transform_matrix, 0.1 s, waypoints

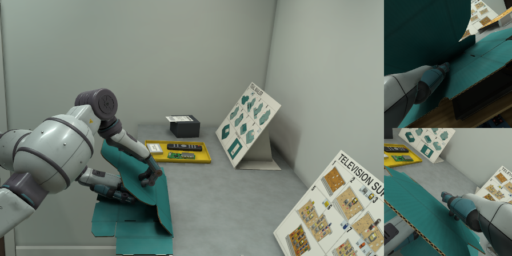R 586 -74 925, -12 0 -99, 99 3 -12, 0, tips 83 118 99, 33 101 130, 6 105 138. L 571 29 768, 32 -4 -95, -94 14 -32, 35, tips 72 -128 92, 37 -177 120, 6 -190 125. Base. Camera 460 -1100 1439, 27 91 -31, 96 -26 8
right matrix: -0.025 0.992 -0.123 0.586 1.000 0.026 0.003 -0.074 0.006 -0.123 -0.992 0.925; gripper: 0.000; thumb: 0.083 0.118 0.099; index: 0.033 0.101 0.130; middle: 0.006 0.105 0.138
left matrix: -0.143 -0.936 0.321 0.571 -0.990 0.136 -0.044 0.029 -0.002 -0.324 -0.946 0.768; gripper: 0.035; thumb: 0.072 -0.128 0.092; index: 0.037 -0.177 0.120; middle: 0.006 -0.190 0.125
base: 0.000 0.000 0.000

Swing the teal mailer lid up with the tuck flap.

right matrix: -0.026 0.985 -0.172 0.597 1.000 0.026 -0.001 -0.073 0.004 -0.172 -0.985 0.907
left matrix: -0.140 -0.954 0.266 0.569 -0.990 0.135 -0.038 0.030 0.000 -0.269 -0.963 0.758; gripper: 0.021; thumb: 0.073 -0.128 0.092; index: 0.037 -0.173 0.124; middle: 0.006 -0.176 0.139
base: -0.001 0.001 0.000
